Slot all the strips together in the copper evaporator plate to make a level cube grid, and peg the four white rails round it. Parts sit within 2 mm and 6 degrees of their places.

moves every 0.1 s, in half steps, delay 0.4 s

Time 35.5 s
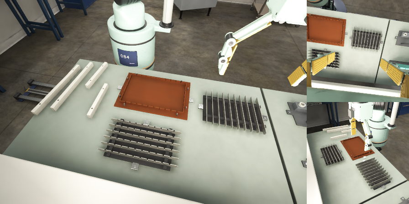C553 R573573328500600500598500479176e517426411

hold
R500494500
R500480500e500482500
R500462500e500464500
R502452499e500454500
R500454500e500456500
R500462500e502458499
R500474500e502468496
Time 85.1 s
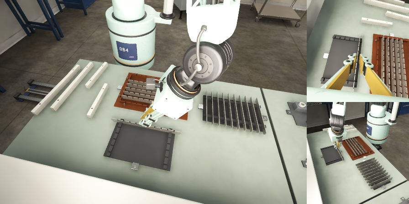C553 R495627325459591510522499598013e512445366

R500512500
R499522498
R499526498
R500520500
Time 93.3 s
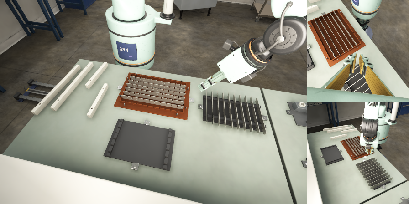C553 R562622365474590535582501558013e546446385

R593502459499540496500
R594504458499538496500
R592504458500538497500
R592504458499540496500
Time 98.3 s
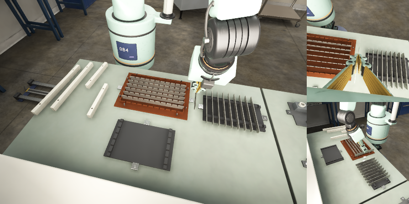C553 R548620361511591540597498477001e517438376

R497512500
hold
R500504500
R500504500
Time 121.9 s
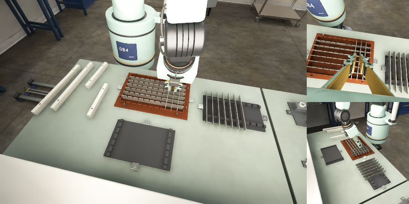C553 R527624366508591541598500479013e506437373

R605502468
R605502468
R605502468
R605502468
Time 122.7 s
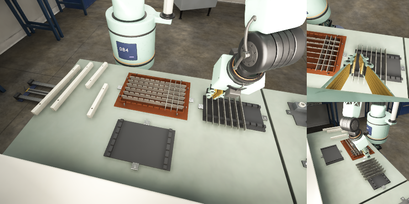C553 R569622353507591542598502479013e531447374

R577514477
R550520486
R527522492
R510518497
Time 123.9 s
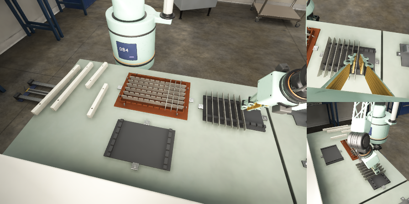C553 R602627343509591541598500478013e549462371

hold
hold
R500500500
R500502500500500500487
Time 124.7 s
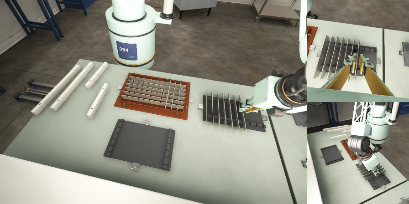C553 R602632343509591541597500477013e550465370

hold
hold
R500498500
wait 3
R500480500
R496456501
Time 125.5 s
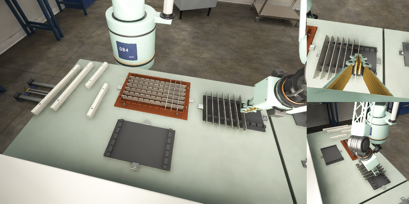C553 R602632343509591541597500477001e550465370

R473440508
R446440515
R416460526
R398482530
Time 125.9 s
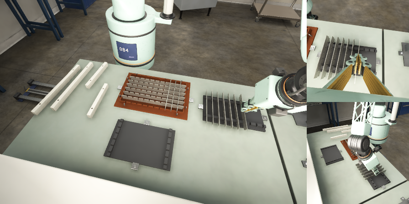C553 R602630343509591541597500477001e550464370

R391498533
R388498533
R388500536
R389500535
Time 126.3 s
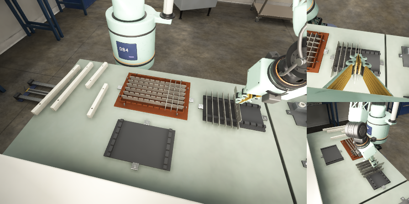C553 R589620347511591540597499477001e541452375

R389500535502496503500
R391498533
R389500535
R389500535
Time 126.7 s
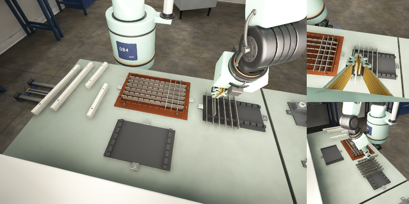C553 R566620354511591540597498477001e528444375

R388500533
R391502533
R398506530
R414514527
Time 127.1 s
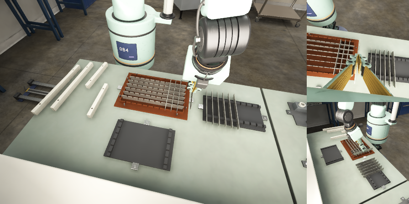C553 R543619361512591541597498477001e515438375

R441520519
R468522511
R488518502
R499510498
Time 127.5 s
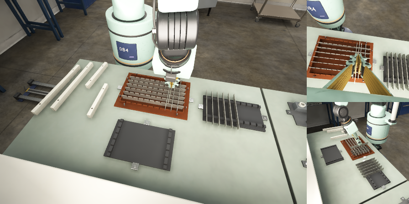C553 R521620368512591541597498477001e501434375

R502506499
R500504500498500501500
R500504500
R500502500
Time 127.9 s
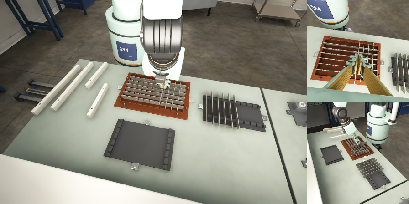C553 R515624370510590542597499478001e497436372

hold
hold
hold
hold
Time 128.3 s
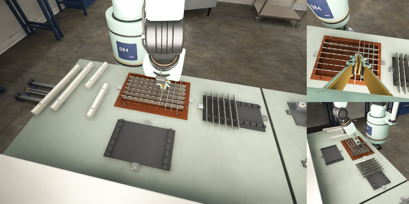C553 R515625370509591541598500478001e498436371

R500504500500498500500
R500508500
R500510500
R500510500
R500510500
R500510500
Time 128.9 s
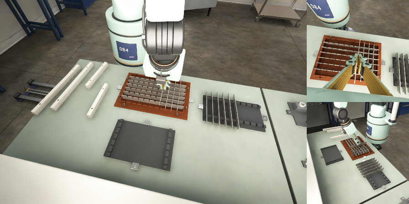C553 R515625370509591541598500479001e498436371

R500508500
R500508500
R500510500
R500510500
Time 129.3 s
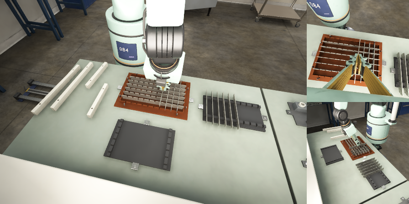C553 R515628370509591541598500479001e499438369

R499510498
R499510498
R500510500
R500510500
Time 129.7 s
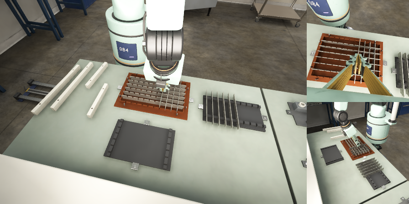C553 R515630370509591541598500479001e499440368

R500508500
R500506500
hold
hold
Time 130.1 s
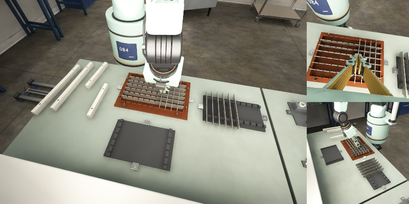C553 R515632370509591541598500479001e500442366

R500502500500500500510
R500500500500500500507
hold
hold
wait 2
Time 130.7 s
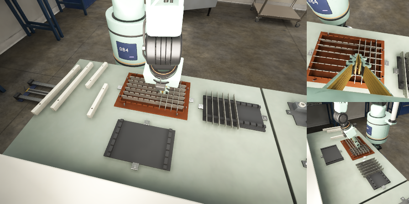C553 R515633370509591541598500479001e500442365

hold
hold
hold
hold
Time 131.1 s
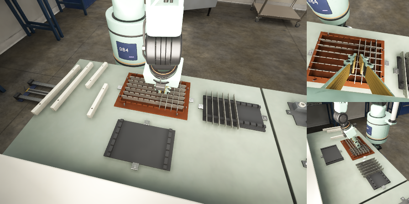C553 R515633370509591541598500479013e500442365

hold
R500482500
R506462498
R529450492
R557454482
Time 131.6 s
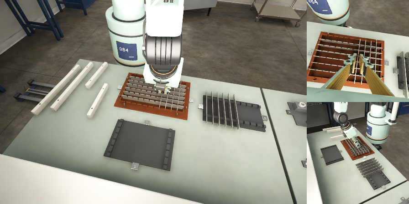C553 R515633370509591541598500479013e500442365

R582472475
R596488469
R602498467
R605500468500502497500
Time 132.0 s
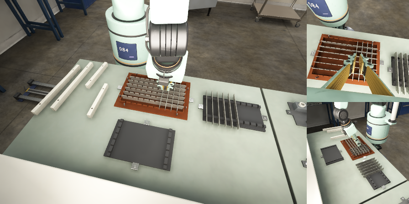C553 R519625369509591541598500479013e500437370

R603502469
R603502469
R605502468
R605502468
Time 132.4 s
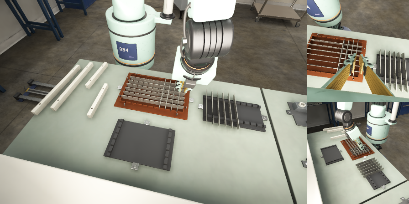C553 R539622362507591541598502479013e512438374

R603502466
R602502467
R605504468
R603506469
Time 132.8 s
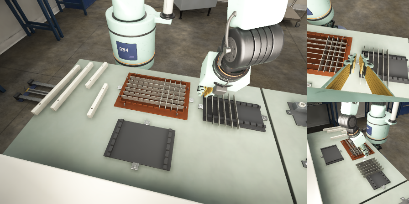C553 R560622356507591541598502479013e525443374

R592510470499504496500
R577514474
R550518486
R527522492
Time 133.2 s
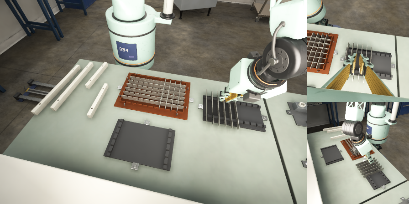C553 R582622349507591542598502479013e536450374

R509520498
R503512498
R500504500
hold
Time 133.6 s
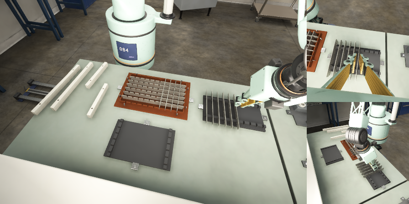C553 R595625345508591542598502478013e545457372

hold
R500500500
R500502500
R500512500
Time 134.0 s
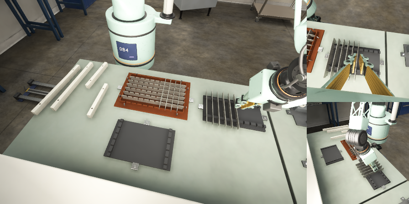C553 R596627344509591541597500477013e546459371

R500522500500498500500
R502526499
R502522499
R500512500
R499504498
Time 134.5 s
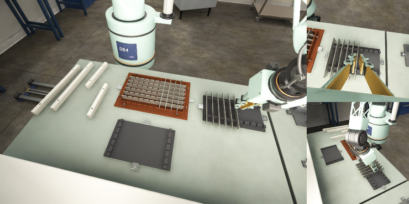C553 R596628344510591541597500477013e546460371

hold
R500500500500500500487
hold
hold
